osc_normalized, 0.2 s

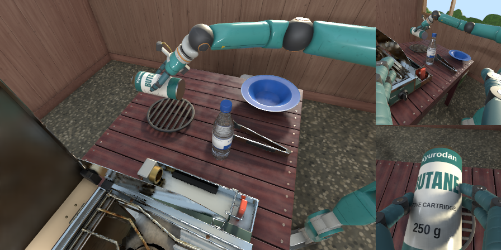R 638 -634 191, 61 -35 -71, -50 -86 0, 66, tips 0 -43 145, 12 38 146, -12 41 147. L 477 127 308, -5 -99 -14, -99 2 15, 126, tips 0 75 145, 12 -74 147, -12 -74 147. Camera 671 -32 624, -14 -63 -76, -96 28 -6

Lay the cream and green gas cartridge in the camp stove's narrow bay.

[-0.001, -0.001, 0.000, 0.000, 0.000, 0.000, 0.19, 0.000, 0.000, 0.000, 0.000, 0.000, 0.000, 0.000, 0.000, 0.000, -0.004, -0.002, -0.005, 0.000, 0.000, 0.000, -1.00, 0.000, 0.000, 0.000, 0.000, 0.000, 0.000, 0.000, 0.000, 0.000]
